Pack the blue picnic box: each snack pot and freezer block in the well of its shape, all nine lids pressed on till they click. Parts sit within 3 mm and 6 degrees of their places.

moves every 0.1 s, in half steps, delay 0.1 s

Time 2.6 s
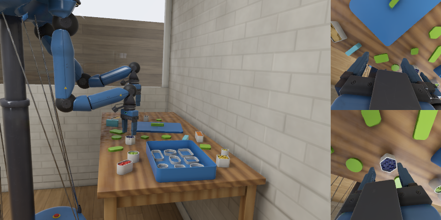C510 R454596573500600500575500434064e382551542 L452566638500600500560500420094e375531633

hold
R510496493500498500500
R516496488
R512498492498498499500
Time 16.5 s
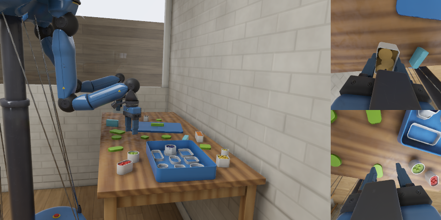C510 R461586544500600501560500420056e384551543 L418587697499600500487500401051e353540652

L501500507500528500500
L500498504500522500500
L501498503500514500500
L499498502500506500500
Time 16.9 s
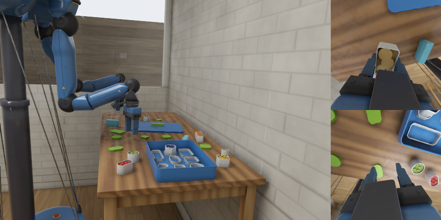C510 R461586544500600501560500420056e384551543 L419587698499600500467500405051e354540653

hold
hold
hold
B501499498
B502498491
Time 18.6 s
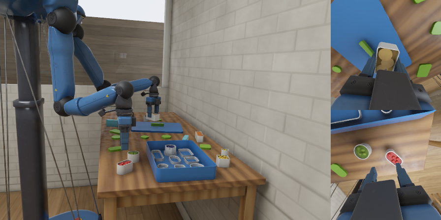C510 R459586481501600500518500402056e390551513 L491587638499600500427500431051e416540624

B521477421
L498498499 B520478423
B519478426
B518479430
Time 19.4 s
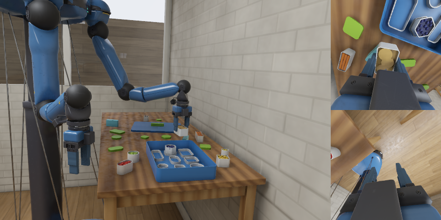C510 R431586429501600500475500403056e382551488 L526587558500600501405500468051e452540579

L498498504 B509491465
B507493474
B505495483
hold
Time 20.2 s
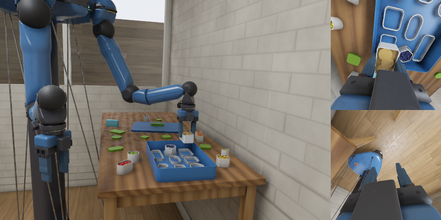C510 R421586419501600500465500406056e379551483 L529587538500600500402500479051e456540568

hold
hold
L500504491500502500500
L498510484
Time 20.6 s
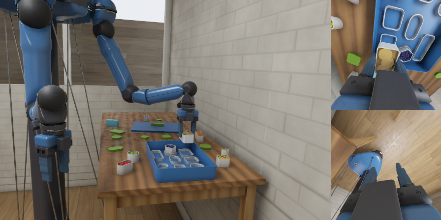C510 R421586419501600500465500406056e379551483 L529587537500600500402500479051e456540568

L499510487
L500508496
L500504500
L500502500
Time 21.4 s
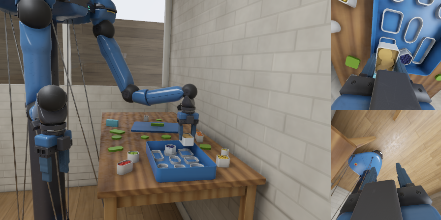C510 R421586419501600500465500406056e379551483 L529592535500600500402500481051e457540567

L500552500
L500546500
L498536499
L498526499
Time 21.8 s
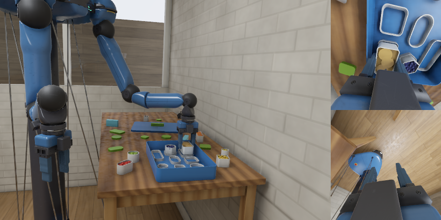C510 R421586419501600500465500406056e379551483 L529602535499600500402500481051e456540567

L500514500
hold
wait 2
L500502500500500500510
L500502500500500500507
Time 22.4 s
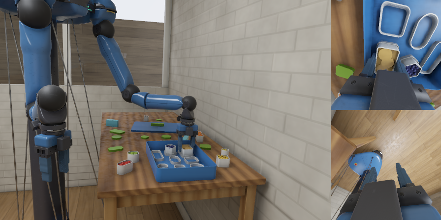C510 R421586419501600500465500406056e379551483 L529604535500600500402500481051e456540567

hold
hold
hold
hold
L498486505
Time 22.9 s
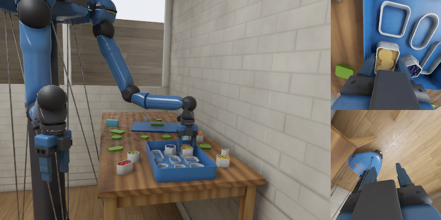C510 R421586419501600500465500406056e379551483 L529604535500600500402500481058e456540567

L495462511500498500500
L488450532500494500500
L479452561500488500500
L473464586500484500492
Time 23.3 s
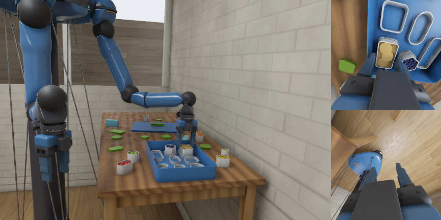C510 R421586419501600500465500406056e379551483 L527596540500600500402500478058e452542571

L468480597500482500500
L466492601500482500500
L465498603502480501500
L465500603502480501500
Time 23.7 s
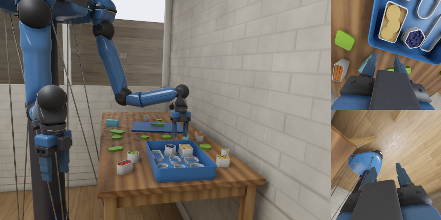C510 R421586419501600500465500406056e379551483 L520592561501600499406500465050e442547580

L466502601502482501500
L466502601502482501500
L466500601500480500500
L465500603500480500500
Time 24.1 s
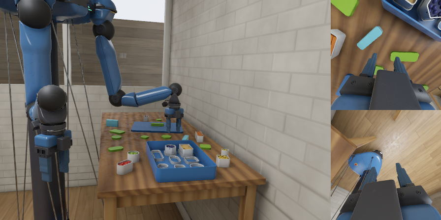C510 R421586419501600500465500406056e379551483 L513592583500600500412500452050e433549585

L465500603502482501500
L466500601502482501500
L468500602502480501500
L466500601502480501500
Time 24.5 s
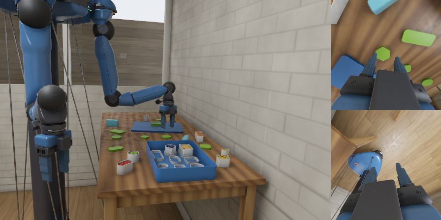C510 R421586419501600500465500406056e379551483 L505592605500600499420500440050e428550588

L465500603502480501500
L467500604502482501500
L467500604502482501500
L467500604500480500500
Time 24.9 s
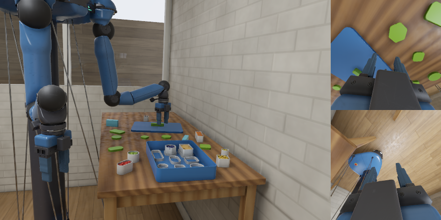C510 R421586419501600500465500406056e379551483 L497592628500600500430500429050e429550591

L468500602500480500500
L467500604502482501500
L465500603502482501500
L467500604502480501500
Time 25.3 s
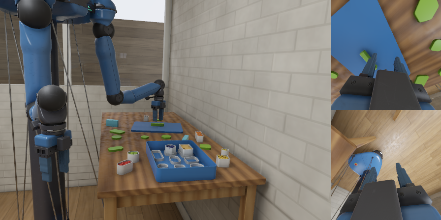C510 R421586419501600500465500406056e379551483 L490592650500600499441499419050e432548599

L467500604502480501500
L468500602502480501500
L468498602502482501500
L467498604502482501500
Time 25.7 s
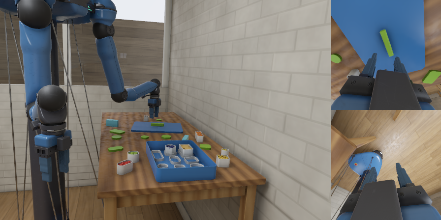C510 R421586419501600500465500406056e379551483 L482593672500600499454499411050e435545611

L465500603502480501500
L467500599503480499500
L468500597503482499500
L470504592500484500500
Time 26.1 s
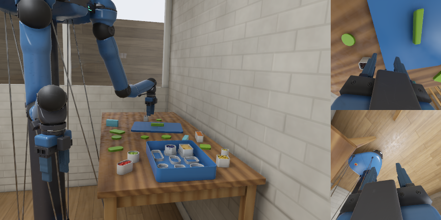C510 R421586419501600500465500406056e379551483 L475593694500600500467500406050e438538626

L473506580500486500500
L482508560502488501500
L489512539502492501500
L493512521
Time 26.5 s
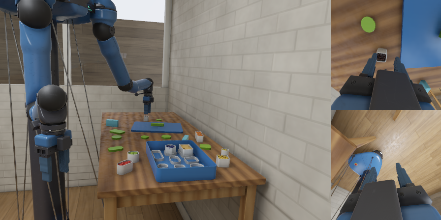C510 R421586419501600500465500406056e379551483 L469595710500600499476500403050e439531637

L497506507
L500504500
hold
hold
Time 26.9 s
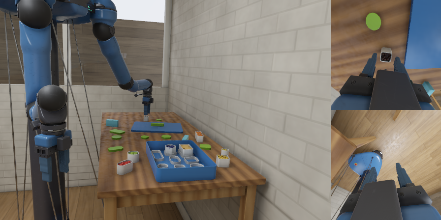C510 R421586419501600500465500406056e379551483 L469596711500600500477500403050e439531638

hold
L498520499500494500500
L494540499500492500500
L494540499500494500500
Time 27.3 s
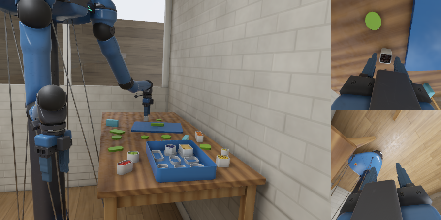C510 R421586419501600500465500406056e379551483 L468601711500600500480500402050e439530638

L498528499
L500516500
hold
hold
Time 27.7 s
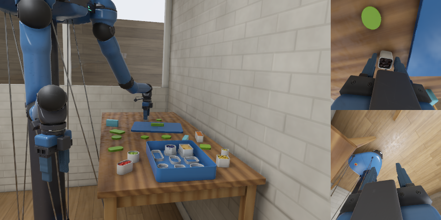C510 R421586419501600500465500406056e379551483 L468605711500600500481500402050e439530639

L500498500500500500460
L500500500500500500460
L500500500500500500460
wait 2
L500498500500500500461
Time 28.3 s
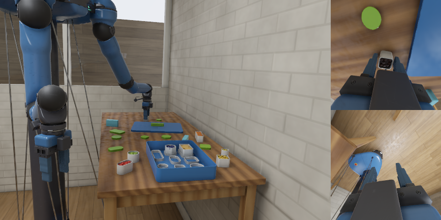C510 R421586419501600500465500406056e379551483 L468605711500600500481500402036e439530639

hold
hold
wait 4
L502472496
L503444488500502500500
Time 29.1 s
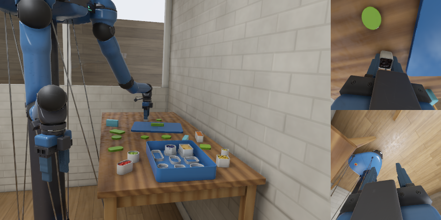C510 R421586419501600500465500406056e379551483 L468604711500600500481500402035e438530638

L507432464500506500500
L513432436500510500500
L517448413500514500500
L521468400499516502500
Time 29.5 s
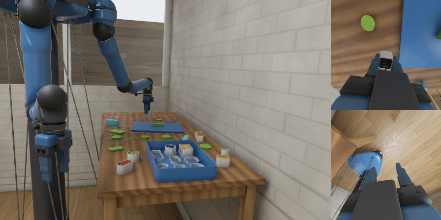C510 R421586419501600500465500406056e379551483 L470590702501600501476501403035e437538626

L523486394497516501500
L524496392497516501500
L522500392497516501500
L523500390498516499500
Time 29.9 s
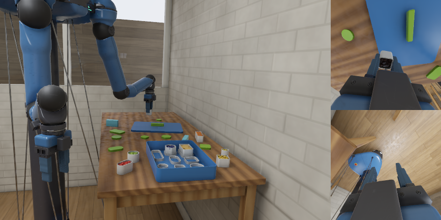C510 R421586419501600500465500406056e379551483 L476587679500600501464501407035e434546610

L523502390498516499500
L523502390498518499500
L523502390497518501500
L523502390499516502500
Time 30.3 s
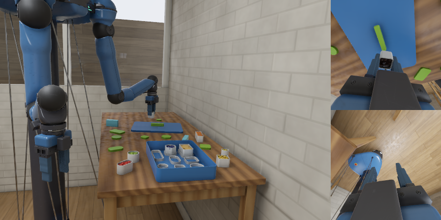C510 R421586419501600500465500406056e379551483 L481587655500600501452501412035e428549596

L525502391500516500500
L524500392498516499500
L522500392498516499500
L522502392498518499500
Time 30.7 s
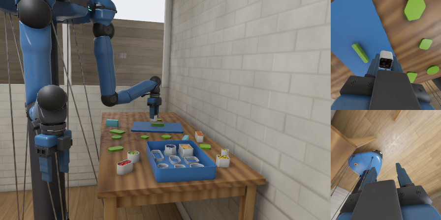C510 R421586419501600500465500406056e379551483 L486587631500600501442501418035e421551588

L524502392497518501500
L525502391497516501500
L525502391498516499500
L525500391498516499500
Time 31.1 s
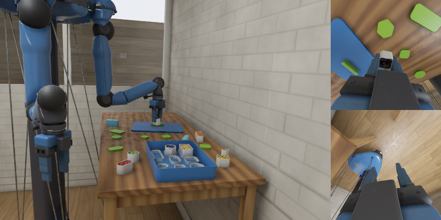C510 R421586419501600500465500406056e379551483 L492587608500600501432501427035e418551585

L523500390498516499500
L523502390498518499500
L524502392497518501500
L524500392497516501500
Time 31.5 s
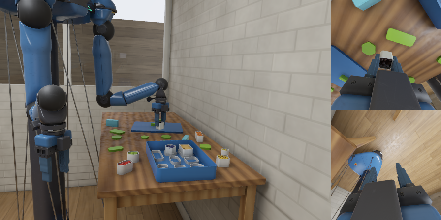C510 R421586419501600500465500406056e379551483 L497587584500600501423501436035e421551585

L525500391500516500500
L525500391500516500500
L525500391497516501500
L525500391497516501500
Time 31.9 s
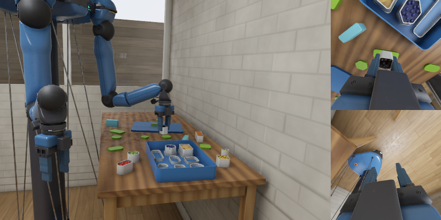C510 R421586419501600500465500406056e379551483 L503587560500600501416501446035e430550581

L525500391498518499500
L525500391498518499500
L525500391498516499500
L525500391500516500500
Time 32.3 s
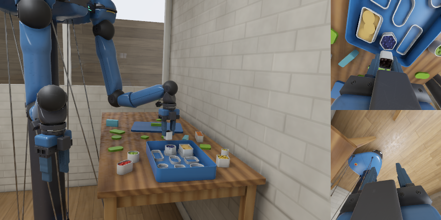C510 R421586419501600500465500406056e379551483 L508587536500600501410500457035e441546571

L525500391500516500500
L525500391498518499500
L524500392498518499500
L523500394498516499500
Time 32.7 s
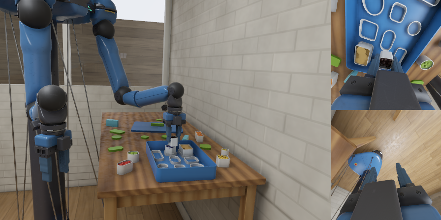C510 R421586419501600500465500406056e379551483 L514588513500600501405500469035e452539558

L521502404498514499500
L518504416500512500500
L514506438500510500500
L509508460498506499500
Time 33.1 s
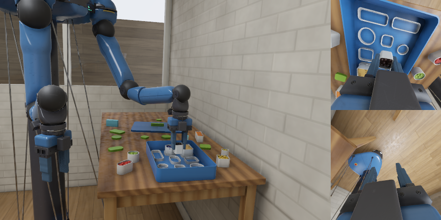C510 R421586419501600500465500406056e379551483 L518588493500600501402500479035e460530545

L504508480
L502506495
L500504500
L499502502
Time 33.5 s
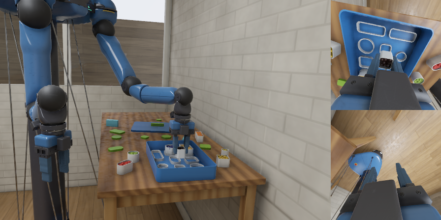C510 R421586419501600500465500406056e379551483 L519590489500600500402500481035e461528544

hold
L500500500
hold
hold
L502524501
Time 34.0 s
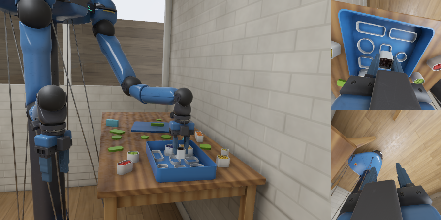C510 R421586419501600500465500406056e379551483 L519591489500600500402500481035e461528544

L503546499
L503550499
L500542500
L500536500
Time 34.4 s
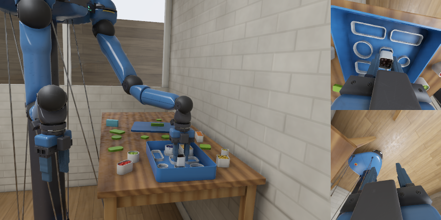C510 R421586419501600500465500406056e379551483 L519601489500600501402500481035e462527543

L500526500
L500512500
hold
L499504502
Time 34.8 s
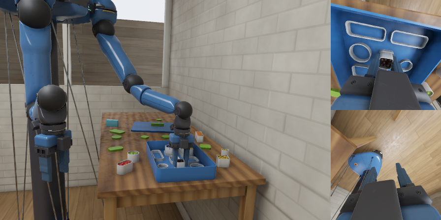C510 R421586419501600500465500406056e379551483 L519604489500600500402500481035e463526542

hold
L499504502500500500510
L499504502500500500507
hold
hold
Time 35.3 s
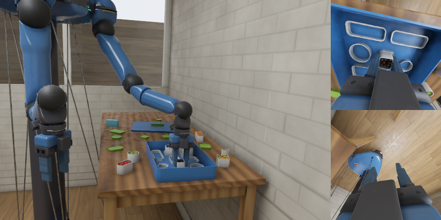C510 R421586419501600500465500406056e379551483 L519605489500600500402500481045e463526542

L500494500
L500470500
L502448505
L511444534500502500500
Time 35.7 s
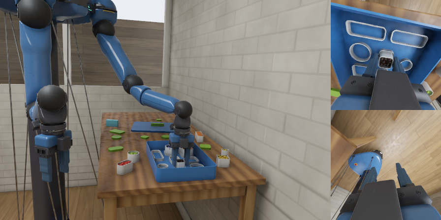C510 R421586419501600500465500406056e379551483 L520600489500600500402500481042e461528543

L521454566500504500508
L530474590500504500500
L535492603501504503500
L535500608501506503500
